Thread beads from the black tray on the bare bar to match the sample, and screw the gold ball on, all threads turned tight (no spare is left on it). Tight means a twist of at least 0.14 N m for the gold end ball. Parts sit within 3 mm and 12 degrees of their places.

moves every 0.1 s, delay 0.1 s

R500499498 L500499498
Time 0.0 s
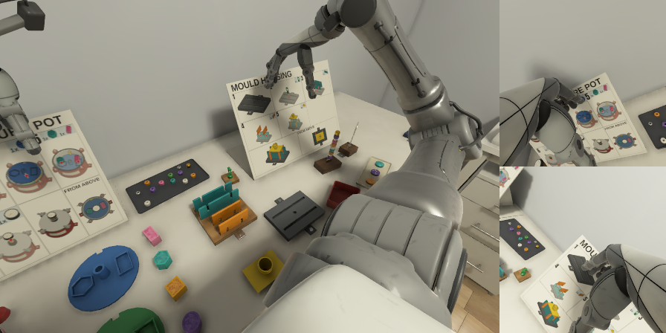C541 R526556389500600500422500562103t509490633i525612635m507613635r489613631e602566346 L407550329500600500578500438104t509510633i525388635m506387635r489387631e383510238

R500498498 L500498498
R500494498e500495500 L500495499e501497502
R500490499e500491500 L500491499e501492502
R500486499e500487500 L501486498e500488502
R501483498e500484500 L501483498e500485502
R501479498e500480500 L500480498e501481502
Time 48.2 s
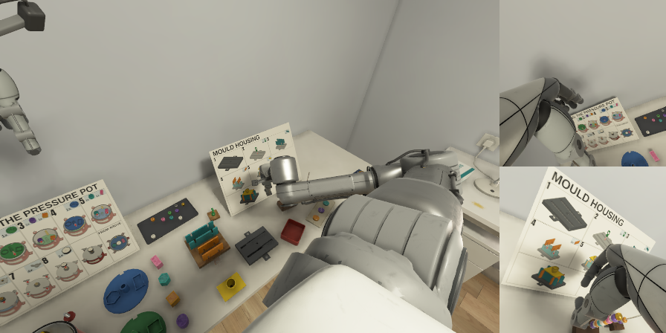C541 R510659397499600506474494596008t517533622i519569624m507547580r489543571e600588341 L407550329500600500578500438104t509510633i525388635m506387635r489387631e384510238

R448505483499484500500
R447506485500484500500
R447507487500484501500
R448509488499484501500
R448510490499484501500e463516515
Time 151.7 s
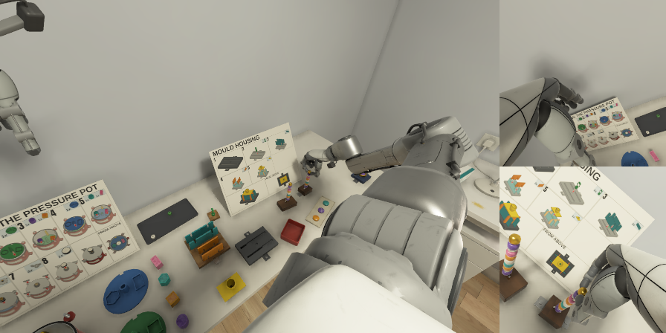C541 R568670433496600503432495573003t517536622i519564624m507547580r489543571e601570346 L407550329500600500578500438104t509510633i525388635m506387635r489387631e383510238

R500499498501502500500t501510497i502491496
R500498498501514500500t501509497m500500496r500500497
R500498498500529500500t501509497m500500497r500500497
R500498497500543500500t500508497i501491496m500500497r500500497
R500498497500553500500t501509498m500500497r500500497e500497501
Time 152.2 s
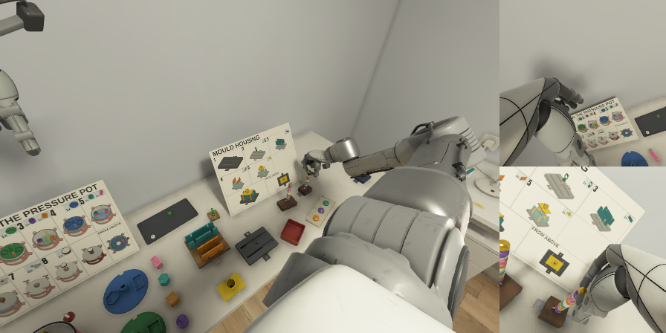C541 R568670433497600504457495590001t518538622i519563623m507547574r489544566e605568342 L407550329500600500578500438104t509510633i525388635m506387635r489387631e383510237

R500498497501557499500
R499498498501558499500t501509497m500500497r500501497
R499499497500558499500e477525517
R499499497499558498500t501509497m500501497r500501497
R498498498499557498500
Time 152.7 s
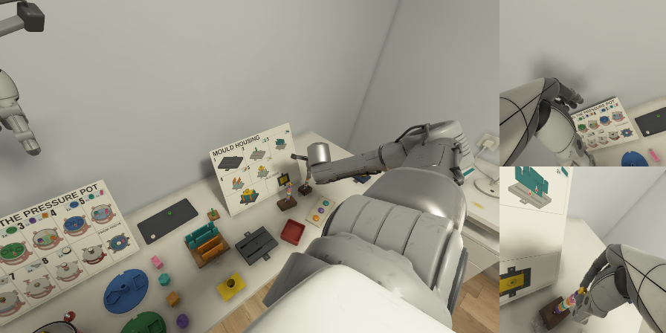C541 R569670433501600505558495582001t518538622i519563623m507547570r489545562e597576348 L407550329500600500578500438104t509510633i525388635m506387635r489387631e383510238

R498498498499557499500
R498498498499558499500t501508497m500501499r500502499
R497498498499556498500e439534523
R497498498499546498500
R498498498499533499500t500506498i501493497
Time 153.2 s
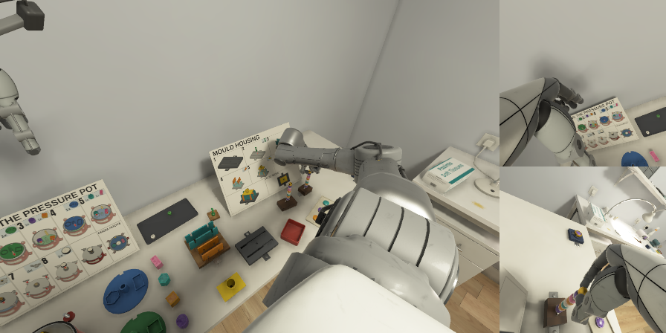C541 R568670432504600500600496492002t518537622i519563623m507548568r489547560e573594357 L407550329500600500578500438104t509510633i525388635m506387635r489387631e383510237

R499498497499518499500t500502499i500498499
Rt500499500i500501500r500499500
R500498497500501499500
Ri500501500
Rt500499500i500501500
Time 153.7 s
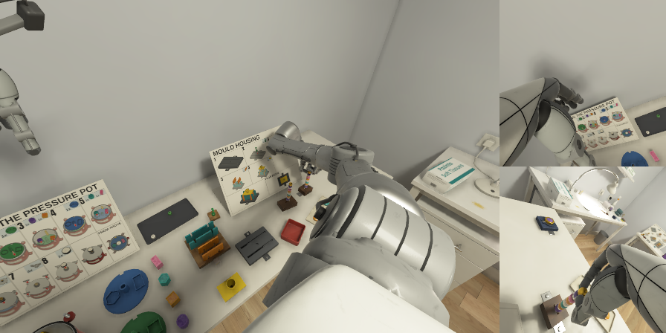C541 R568670432505600498595495470005t517536622i519565624m507549568r489546560e567596359 L408550329500600500578500438104t509510633i525388635m506387635r489387631e383510237

Rt500497500i500503500
Rt499496500i499504500
Rt500498500m500499502r500500502
R501498498m500499506r500499506
R501498498500498500500m500498508r500499507
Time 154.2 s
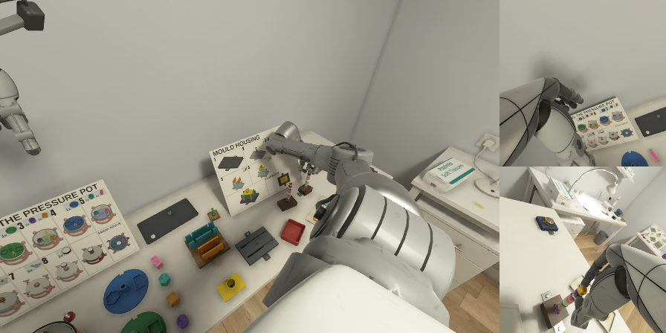C541 R568670432505600498595494470010t517533622i518569624m507548569r489546561e567596359 L408550329500600500578500438104t509510633i525388635m506387635r489387631e384510237

R501498499501486500500m500499508r500499506
R501499499501471500500m499500506r500499505
R502499497500457500500r500499504e543481486
R502498497500448501500
R502498497500443501500m500500501
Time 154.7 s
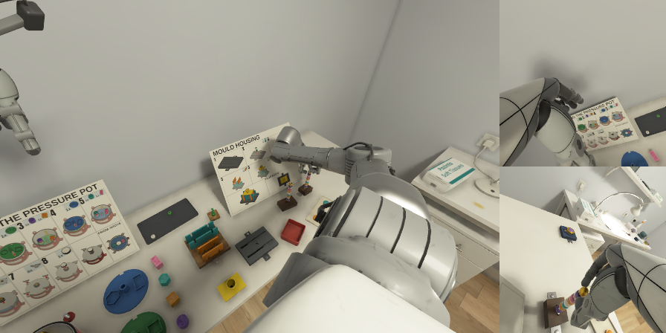C541 R568670432506600501598494518009t517533622i518570624m506547579r490544570e585588353 L408550329500600500578500438104t509510633i525388635m506387635r489387631e384510237

R501498498500442501500e542461483
R500499498500442501500
R500499499500442501500
R500499499500442502500e522471486
R501498499500442502500
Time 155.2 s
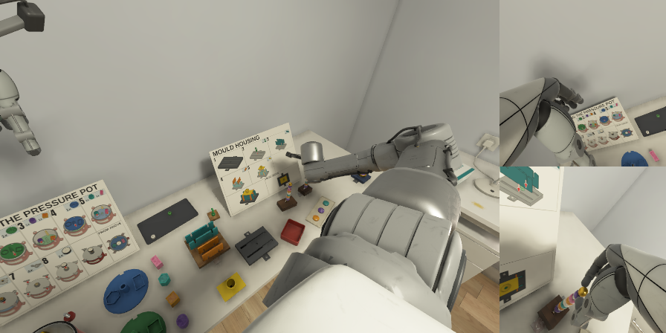C541 R568671433503600505531494595009t517533622i518570624m507546579r489544571e602569345 L407550329500600500578500438104t509510633i525388635m506387635r489387631e383511238

R501498498500442502500
R502498498500444502500
R502498498500453502500
R501498498500467502500
R501498498500482501500
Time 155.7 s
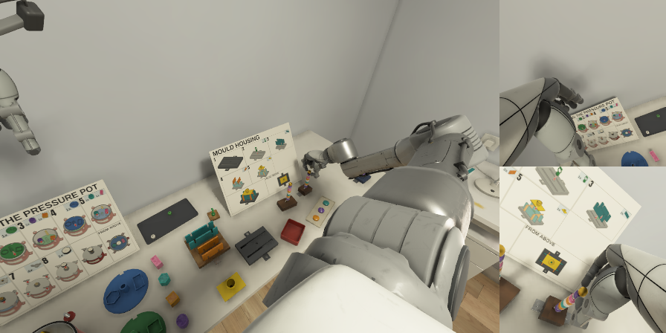C541 R568670433498600504440495580009t517533622i518570624m507546579r489544571e602569345 L407550329500600500578500438104t509510633i525388635m506387635r489387631e383510238

hold
hold
hold
Rt500501501i500498500
Rt501504501i501495500
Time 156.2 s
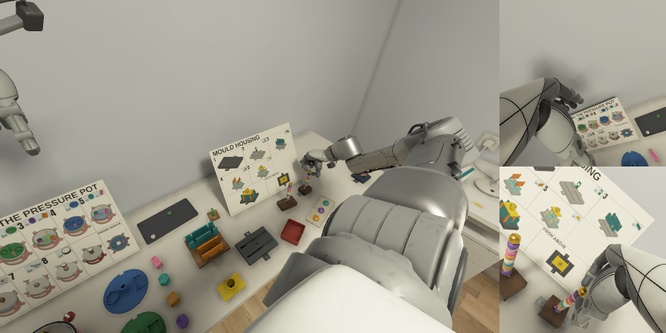C541 R568670433497600504432495573009t517533622i518570624m507546579r489544571e602570345 L407550329500600500578500438104t509510633i525388635m506387635r489387631e383510238

Ri501494500
Rt501506500i501494500
Rt501506500i500494500
Rt500503499i500497499
Rt500506497i501494496m500501499r500500498
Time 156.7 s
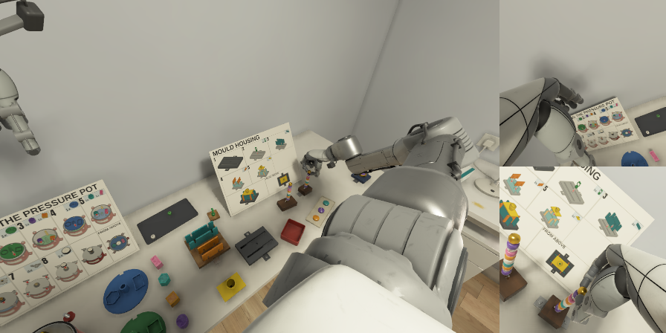C541 R568670433497600504432495574002t517538623i518565625m507546580r489544571e602570345 L407550329500600500578500438104t509510633i525388635m506387635r489387631e383510238

R500499498t501509496i502490494m500500496r500500497
R500499498500502500500t501510496r500500497
R500498498500514500500t501510497i502490496m500500497r500500497
R500498498500529500500t501510497m500500497r500500497
R499498497501543500500t501510497m500500497r500500497
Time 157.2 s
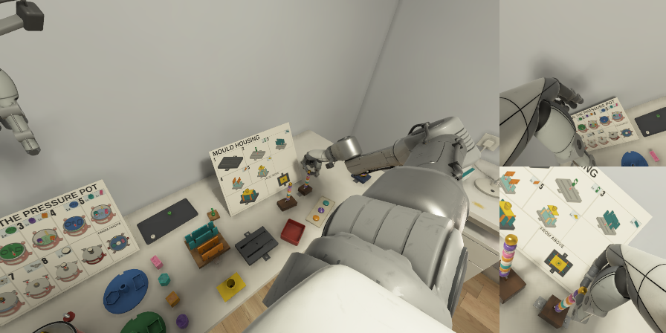C541 R568670433497600504444495583001t518538622i519564624m507547575r490544567e604568343 L407550329500600500578500438104t509510633i525388635m506387635r489387631e383510237

R499498497501552500500t501510497m500500497r500500497e501497499
R500498497500557500500t501510496m500500497r500501497
R499498498500558499500t501510496i501490495m500500497r500501497
R499499498500558498500t501510496m500500497
R499499497500558498500t500510497m500501498r500501498e471536516
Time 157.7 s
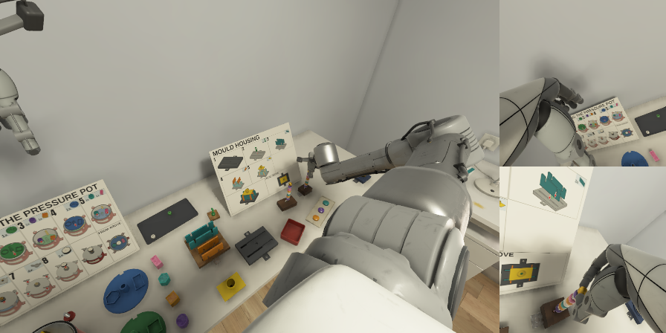C541 R569670433501600505548495588001t518538622i519564624m507547570r489545562e600573346 L407550329500600500578500438104t509510633i525388635m506387635r489387631e383510238

R498498497500558499500
R498498497499558499500t501510497m500501499r499501499
R498498498499558499500t501510496m500501499r499501499
R497498498499556498500t501510496e440534523
R497498498498545498500t501510497
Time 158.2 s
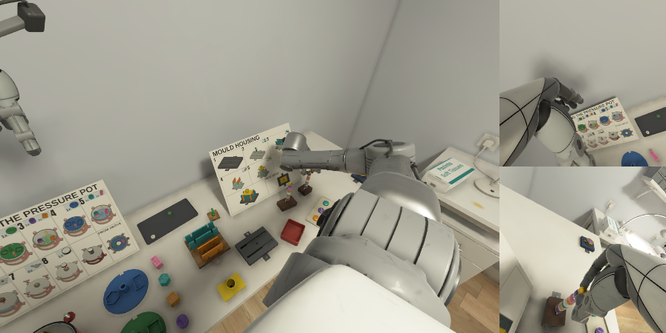C541 R568671432503600502599496510001t518538622i519564624m507548568r489546560e578593355 L407550329500600500578500438104t509510633i525388635m506387635r489387631e383510238

R497498498499533499500t500507498i501493497
R499498497500518499500t500502499i500497499
R500498497500506499500t500500499i500501500
Rt500499500
Ri500501500
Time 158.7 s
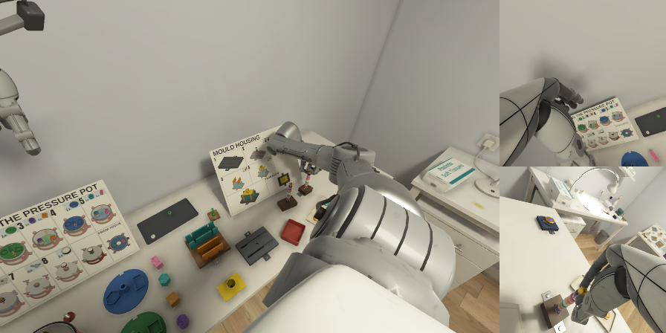C541 R568670432505600499595495470004t517537622i518565624m507549568r488546560e568596359 L408550329500600500578500438104t509510633i525388635m506387635r489387631e384510237

Rt500499500i500501500
Rt500497500i500503500
Rt499495499i499504499
Rt499497500m500499502r500499502
Rm500499506r500499505
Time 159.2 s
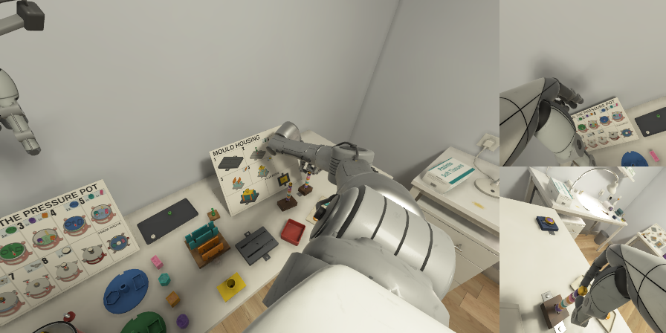C541 R568670432505600499595495470009t517533622i518569624m507549568r488546560e567596359 L408550329500600500578500438104t509510633i525388635m506387635r489387631e384510237

R501498498500498500500m500498508r501497507
R501498498500486500500m500499508r501498507
R501498498500472500500m500500506r500499506
R502499498500458500500m500500502r500500504e542481486
R502498498500447500500m500501502
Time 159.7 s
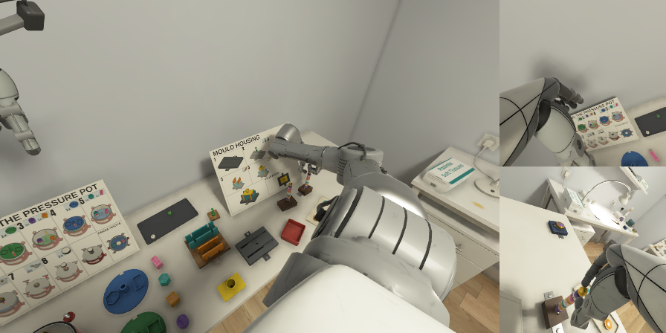C541 R568670432506600500600494498010t517532622i518570623m507547578r489543570e580591355 L408550329500600500578500438104t509510633i525388635m506387635r489387631e384510237

R502498497500443501500i500499500
R501499497500442501500
R501499498500442501500m500500501e534460485
R500498499500442502500
R500498499500442502500
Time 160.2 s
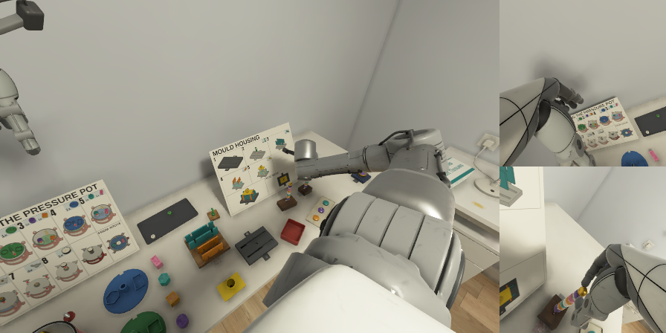C541 R568670433504600504550494586010t517532622i518570623m507547580r489543571e600571347 L407550329500600500578500438104t509510633i525388635m506387635r489387631e383510238

R501498499500442502500
R502498499500442502500
R502498499500444502500
R502499498500454502500
R501498499501467502500
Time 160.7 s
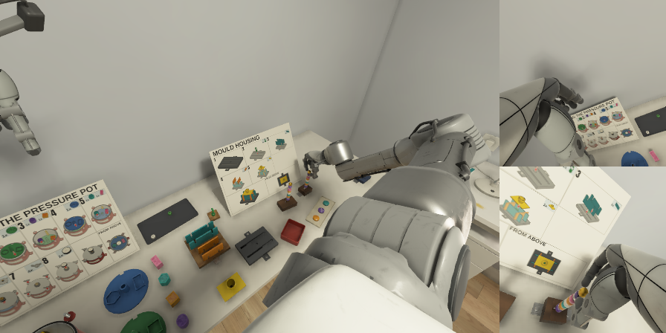C541 R568671433499600504450496587010t517532622i518570623m507547580r489543571e603568345 L407550329500600500578500438104t509510633i525388635m506387635r489387631e383510238

R501498498500483501500
R501498498500494501500t500502500i500499500
Rt501505500i501496500
hold
Rt501505500i501495500
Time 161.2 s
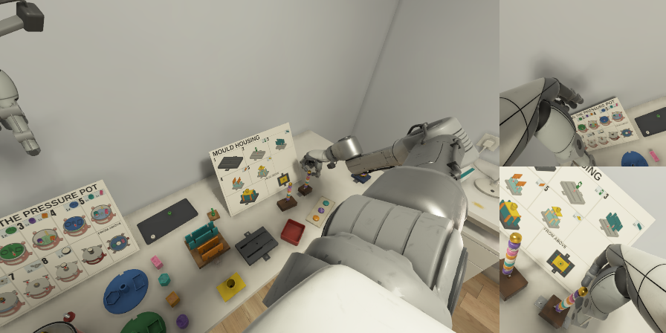C541 R568670433497600504432495573006t517535622i519567623m507547580r489543571e602570345 L407550329500600500578500438104t509510633i525388635m506387635r489387631e383510238

Rt501505500i500496500
Rt500501500i500499500
Rt500504498i500496498m500500499r500500499
Rt500508497i501492496m500500496r500500497
R500498498500503500500t501509496i502491495
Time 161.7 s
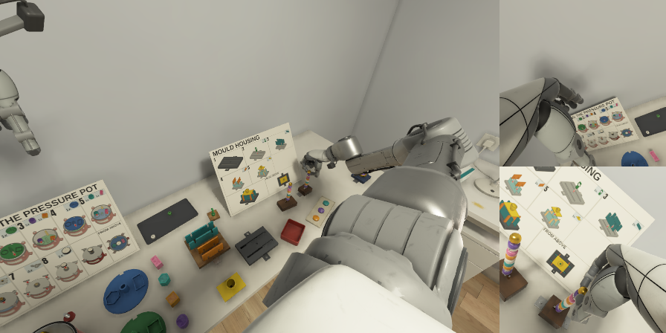C541 R568671433496600504432495573001t518538622i518565623m507547579r489543570e602570345 L407550329500600500578500438104t509510633i525388635m506387635r489387631e383510238

R500498498500515500500t501510497i502491496m500500497r500500497
R500498498500529500500t501510497m500500497r500500497
R500498497500543500500t501509497m500500497r500500497
R500498497501552500500t501509497m500500497r500500497e500497501
R499498497501557499500t501509497m500500497r500501497
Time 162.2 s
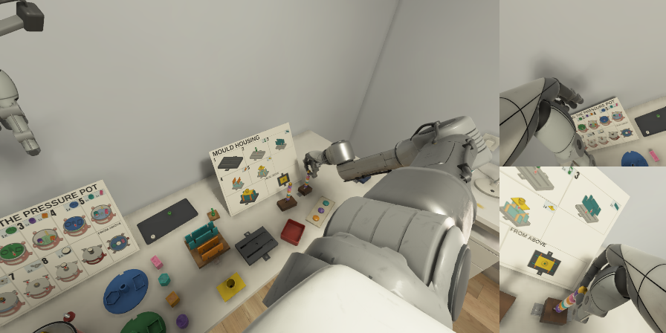C541 R568671433498600505486495599001t518539622i519565623m507547573r489543565e604568343 L407550329500600500578500438104t509510633i525388635m506387635r489387631e383510238

R499498498501558499500
R499499498500558499500t501509497i501491496m500500497r500501497
R499499497499557499500
R498498497499557499500t500509497m500501497r500501498e463541519
R498498497499558498500
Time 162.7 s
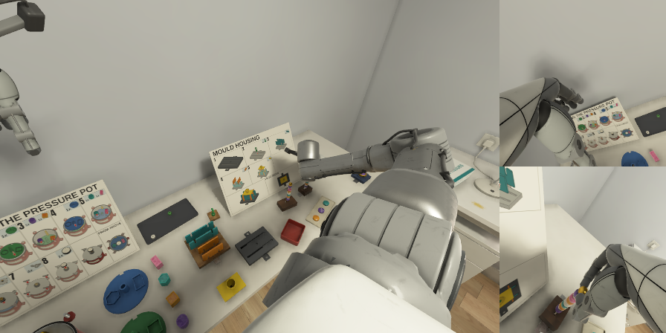C541 R568671433502600504580496560001t518539622i519565623m507547569r489545561e594581349 L407550329500600500578500438104t509510633i525388635m506387635r489387631e383510238

R498498498499558498500
R497498498498556499500t500509497m500501499r500501499
R497499498498546499500t500509497
R497499497499533498500t500507498i501493498r500501500
R499498497500518498500t500502499i500498499m500499500r500500501e472505511
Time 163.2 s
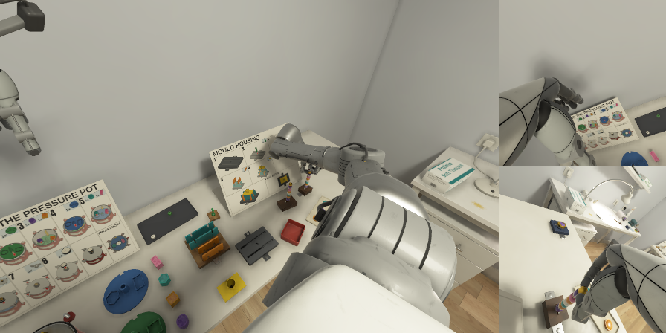C541 R568671432504600499597496475002t518539622i519565623m507549567r489546560e569596358 L407550329500600500578500438104t509510633i525388635m506387635r489387631e384510237

R500498497500506499500t500499500i500501500r500499501
hold
Ri500501500
Rt500499500
Rt500497500i500503500
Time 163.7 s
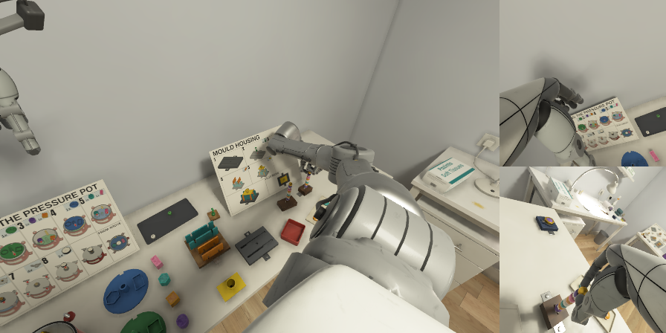C541 R568670432505600498595495470004t517536622i518567624m507548567r489545561e567596359 L407550329500600500578500438104t509510633i525388635m506387635r489387631e383510237

Rt500496499i500503499
Rt500497500m500500502r500500501
Rt500498500i499500500m500499506r500499505
R501498498500498500500m500499509r500499506
R501498499500486500500t500499500i500500501m500499508r500499506
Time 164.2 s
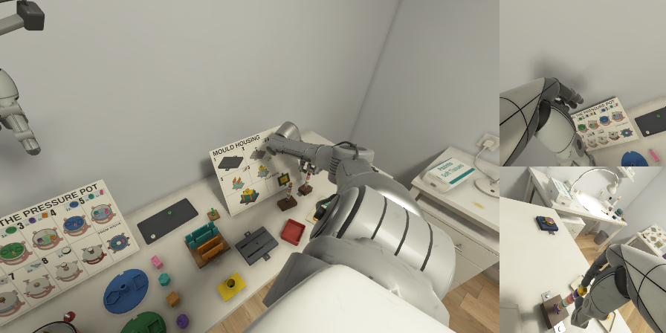C541 R568670432505600498596495471009t517533622i518569623m507547573r489544565e568595359 L408550329500600500578500438104t509510633i525388635m506387635r489387631e384510237

R501498499500472500500m500500506r500499505
R502499497500458500500m500500502r500499504
R502498497501447501500m500501502e550470484
R502498497500443501500
R501498497500442501500m500500502r500500501
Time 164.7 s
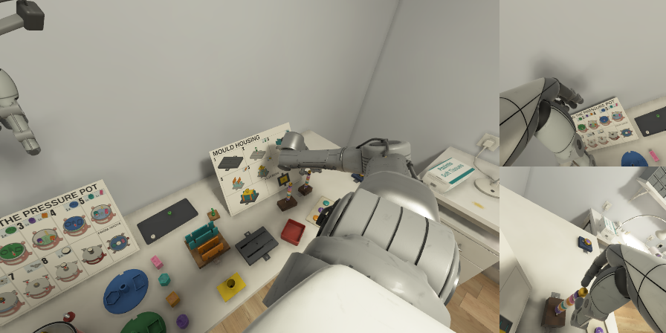C541 R568670433506600502587494548010t517532622i518569624m507547579r489543571e590583352 L408550329500600500578500438104t509510633i525388635m506387635r489387631e383510238

R501499498500442501500
R501499499500442501500e528464485
R500498500500442502500
R501498499500442502500
R502498498500443502500
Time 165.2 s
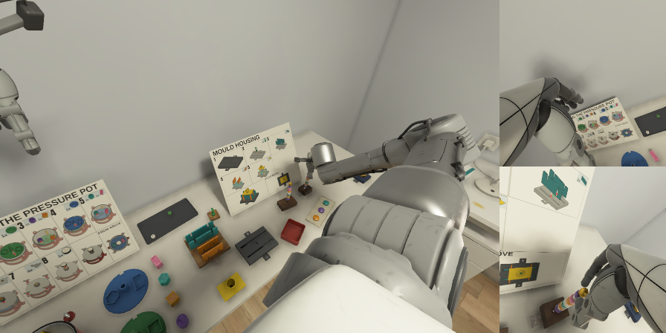C541 R568670433502600505498495600009t517532622i518569624m507547580r489543571e603567344 L407550329500600500578500438104t509510633i525388635m506387635r489387631e383510238

R502498499500445502500
R502498499500454502500
R501498499500467502500
R501498498500482501500
R501498498500494501500
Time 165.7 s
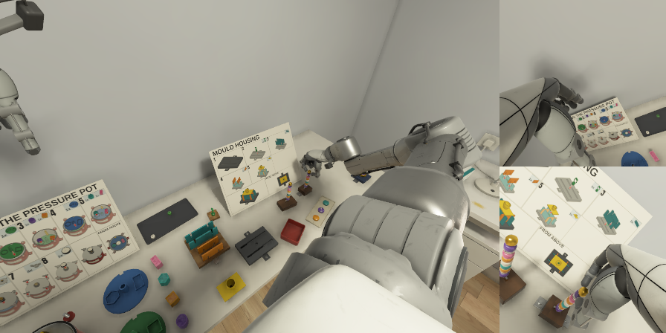C541 R568670433497600504433495574009t517532622i518569624m507547580r489543571e602570345 L407550329500600500578500438104t509510633i525388635m506387635r489387631e383510237

hold
hold
Rt500501500i500498500
Rt501505500i500495500
hold
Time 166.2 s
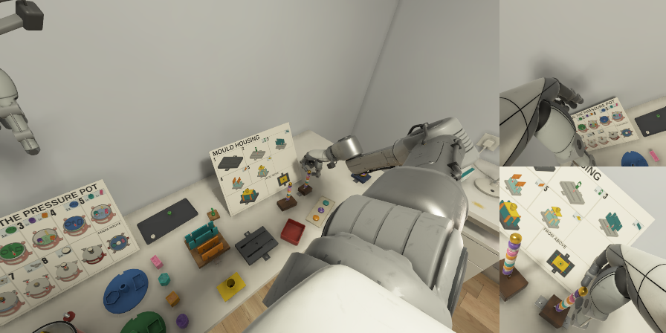C541 R568670433496600504432495573007t517534622i518568624m507547580r489543571e602570345 L407550329500600500578500438104t509510633i525388635m506387635r489387631e383510238

Rt501505500i501495500
Rt501505500i501495500
Rt500502499i500497498
Rt500505498i500494497m500500497r500500497
Rt501509497i502491495
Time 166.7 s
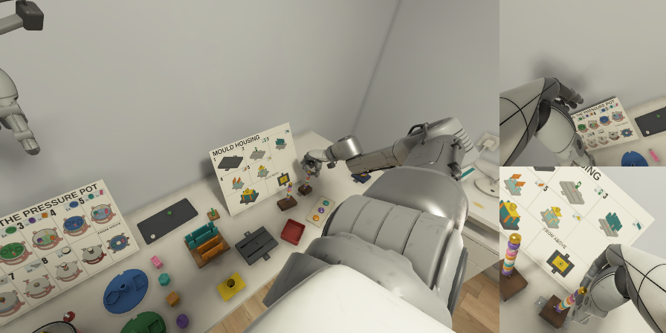C541 R568670433496600504432495573002t517537622i519564624m507547579r489543570e602570345 L407550329500600500578500438104t509510633i525388635m506387635r489387631e383510238

R500498498500502500500t501509497m500500496r500500497
R500498498500514500500t501510497i502491496m500500496r500500497
R500498498500529500500t501509497r500500497
R500498498501543500500t501509497m500500497r500500497
R499498497501553500500t501509497m500500497r500501497e499495502
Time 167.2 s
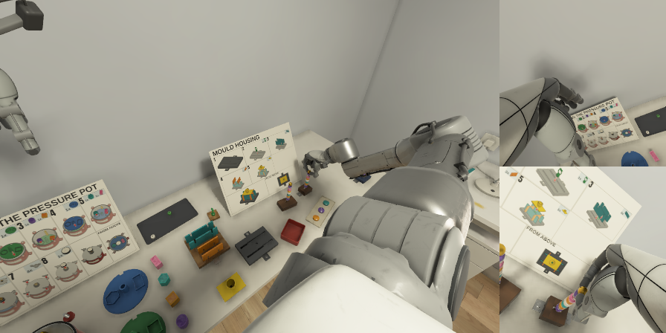C541 R568670433498600504466495594001t518538622i519564623m507547574r489543566e605568343 L407550329500600500578500438104t509510633i525388635m506387635r489387631e383510237

R499498497501557499500
R499498498501557499500t501509497m500500497r500501497
R499498498500558499500
R499498498499558499500t501509497m500501497r500501498
R498498497499558499500
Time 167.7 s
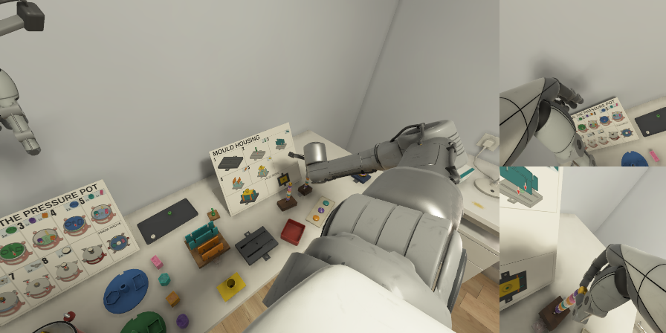C541 R569671433502600505566495575001t518538622i519564623m507547570r489545562e597576348 L407550329500600500578500438104t509510633i525388635m506387635r489387631e383510238

R498498497499558498500e455544519
R497498498499557498500t501509497m500501499r500501499
R497498499499556498500
R497498498499546499500
R497498497499533499500t501507498i501493497
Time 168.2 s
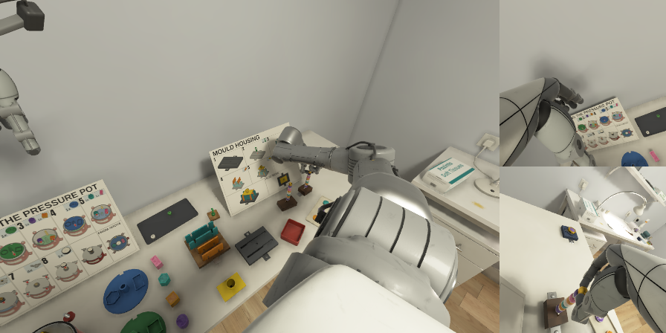C541 R568670432504600500599496485002t518538622i519564623m507549568r489546561e573594357 L407550329500600500578500438104t509510633i525388635m506387635r489387631e384510237

R499498497499518499500t500502499i500498499
Rt500499500i500501500
R501498498500501499500
Rt500499500i500501500
hold
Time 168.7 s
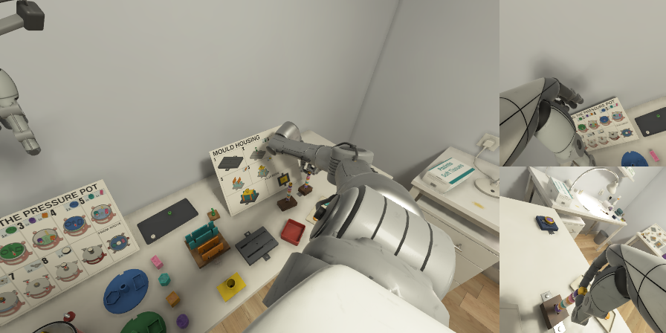C541 R568670432505600498595495470004t517536622i519565624m507549568r489546561e567596359 L408550329500600500578500438104t509510633i525388635m506387635r489387631e383510238

Rt500497500i500503500
hold
Rm500499501r500499501
Rt500498500i499501500m500499506r500498505
R500498498500498500500i499501500m500498508r500497507e499497501
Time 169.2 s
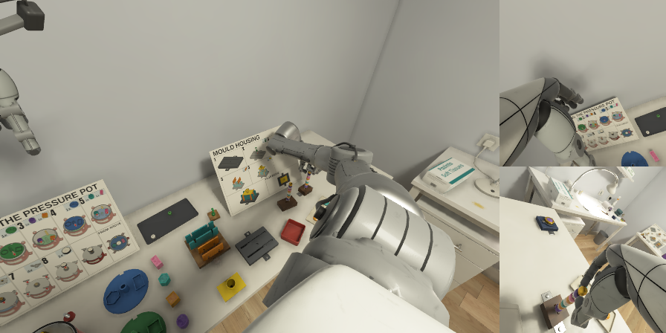C541 R568670432505600498595495470008t517533622i519568624m507548570r489545562e567596359 L408550329500600500578500438104t509510633i525388635m506387635r489387631e384510237

R501498498501486500500m500499508r500498507e515493497
R502498498501471500500m500500506r500500506
R502498497500457500500
R502498498500448501500m499500503r500500502
R501499498500443501500e547466482
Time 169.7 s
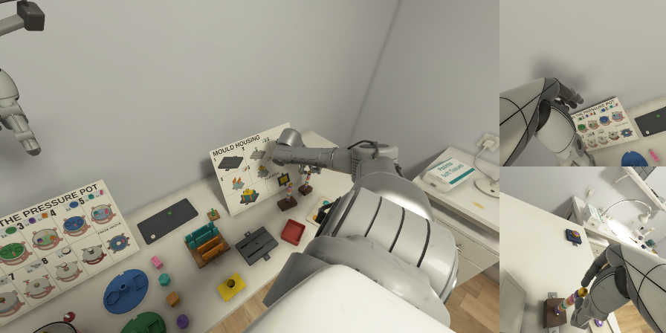C541 R568670432506600501596494528009t517532622i518569624m507547579r489544571e585588353 L408550329500600500578500438104t509510633i525388635m506387635r489387631e384510237

R501499498500442501500
R501498498500442501500e534458486
R500498498500442501500
R500498498500442502500
R501498499500442502500
